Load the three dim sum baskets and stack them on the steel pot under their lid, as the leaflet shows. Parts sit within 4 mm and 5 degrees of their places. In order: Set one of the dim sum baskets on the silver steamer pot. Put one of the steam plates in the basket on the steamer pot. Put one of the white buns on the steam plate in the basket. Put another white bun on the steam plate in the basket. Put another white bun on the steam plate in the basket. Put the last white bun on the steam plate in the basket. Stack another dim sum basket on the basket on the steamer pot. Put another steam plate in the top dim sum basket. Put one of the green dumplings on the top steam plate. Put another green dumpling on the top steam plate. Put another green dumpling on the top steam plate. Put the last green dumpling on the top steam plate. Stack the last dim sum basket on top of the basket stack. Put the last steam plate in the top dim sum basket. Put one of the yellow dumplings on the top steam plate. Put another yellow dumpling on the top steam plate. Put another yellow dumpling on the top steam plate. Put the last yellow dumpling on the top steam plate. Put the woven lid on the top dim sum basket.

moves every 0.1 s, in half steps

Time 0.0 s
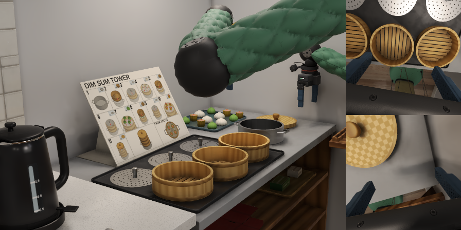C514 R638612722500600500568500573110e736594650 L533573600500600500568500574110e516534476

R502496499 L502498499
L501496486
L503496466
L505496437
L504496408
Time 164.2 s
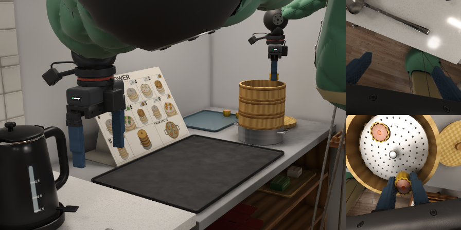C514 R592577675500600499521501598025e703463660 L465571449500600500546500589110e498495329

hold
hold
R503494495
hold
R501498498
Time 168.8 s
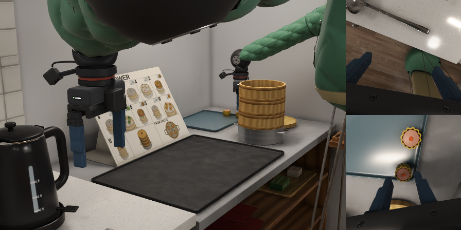C514 R572622750500600500528500596039e659510676 L466571449500600500546500589110e498494328

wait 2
R501496498
R501496498
hold
R501496498
hold
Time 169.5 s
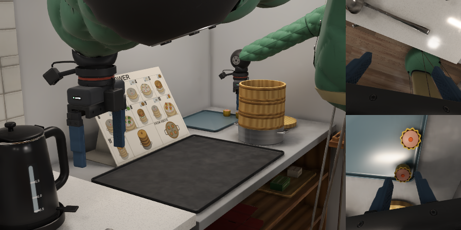C514 R572622751500600500528500596039e658511676 L465571449500600500546500589110e498495329

hold
R499508497
R500520496
R500528496
R504528497
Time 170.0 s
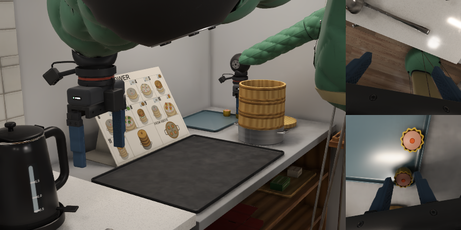C514 R572628751500600500528500596039e656513676 L465571449500600500546500589110e498495329

R502522497
R501512498
hold
hold
R500496496500500500497
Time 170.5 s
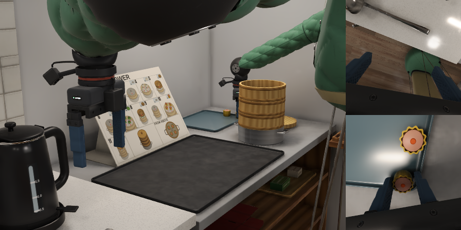C514 R572631751500600500528500596039e655515675 L465571449500600500546500589110e498495329

R500496496500500500496
hold
R501496498502500501497
hold
R501496498500500500497
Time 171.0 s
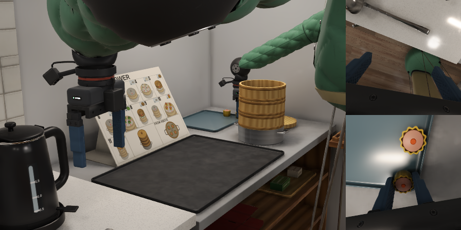C514 R572631751500600500528500596032e655515675 L465571449500600500546500589110e498495329

hold
hold
R502496497500500500497
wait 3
R500496496500500500497
R500496496500500500496
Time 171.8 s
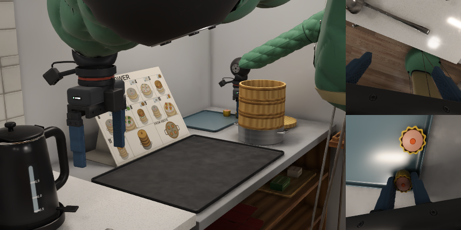C514 R572631751500600500528500596028e655515675 L465571449500600500546500589110e498495329

R500496496500500500508
R500496496500500500508
hold
hold
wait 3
R502476492502502501500
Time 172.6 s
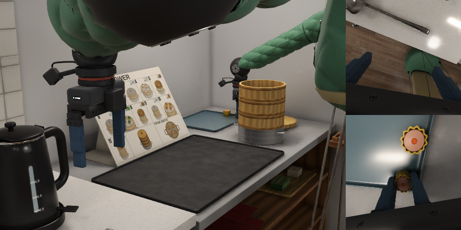C514 R572631750500600500528500596026e655515675 L465571449500600500546500589110e498495329

R503452483502506501500
R507422463500514500500
R510406441500522500500
R510400428500526500500
R511400419497530501500
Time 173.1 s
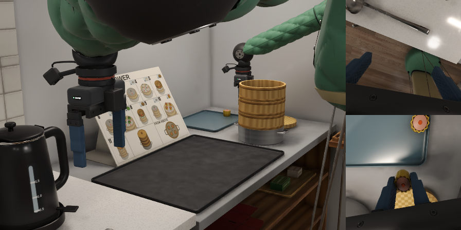C514 R573611739500600501542499591026e669501675 L466570449500600500546500589110e498494328

R511404415497532501500
R511408415498532499500
R511410415498532499500
R512408413497534501500
R513408411499534502500
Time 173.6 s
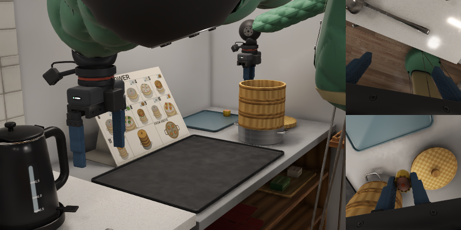C514 R576587716500600500568500574026e685483671 L465571449500600500545500589110e498495329

R514408409500534500500
R513414407498536499500
R513426402497536501500e533470482
R512468408498534499500
R510506421500530500500
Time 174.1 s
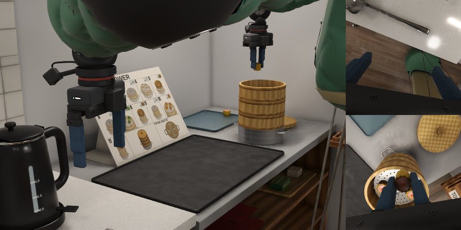C514 R580568691500600501588500548026e696471665 L466571449500600500545500589110e498495329

R506532448498520499500
R504534481
R500522496
R501504498
hold
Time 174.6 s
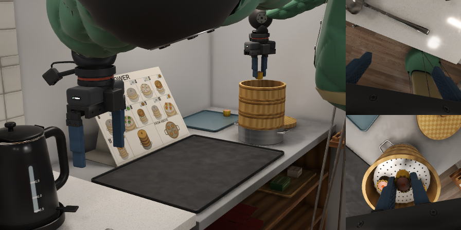C514 R580575685501600500592500540026e696472666 L465571450500600500546500589110e498495329

hold
hold
hold
R501510498
R501524498
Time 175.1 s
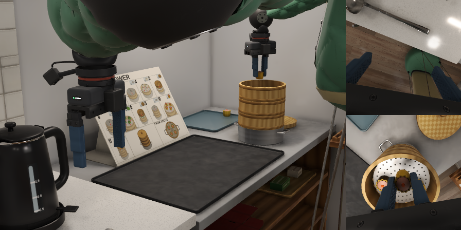C514 R581576685501600500592500540026e695472666 L465571449500600500546500589110e498495329

R501536498501500503500
R502542497
R502538497
R501530498
R502522497
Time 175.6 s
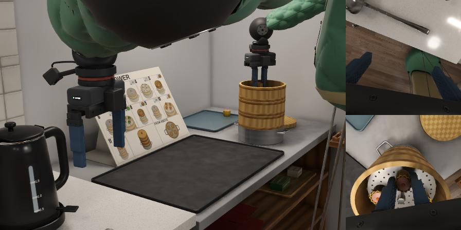C514 R580587685499600500592500540026e693475667 L465571449500600500546500589110e498495329

R502514497
R502506497
R502498497500500500513
hold
R501496498
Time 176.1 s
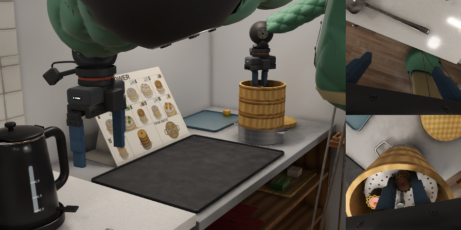C514 R581589685499600500592501540026e692476668 L465571449500600500546500589110e498495329

hold
hold
hold
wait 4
R503476499
R502450501
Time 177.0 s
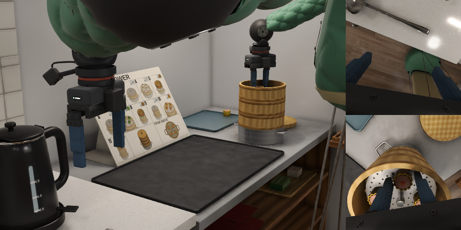C514 R581586685500600500592500540039e693475667 L465571449500600500546500589110e498495329

R500418504
R495402518
R486436554
R474488588
R469534604
